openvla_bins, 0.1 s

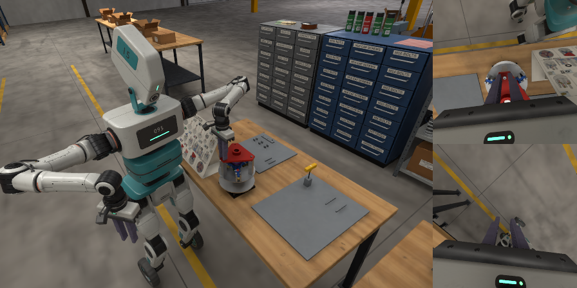R -307 330 900, 4 83 56, -96 -11 25, 30. L 35 61 1279, 5 83 56, -57 -44 70, 19. Base. Camera 1789, -5 -83 -56

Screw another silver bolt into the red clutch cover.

128 128 128 128 128 128 60 128 128 128 126 92 104 37 128 128 128
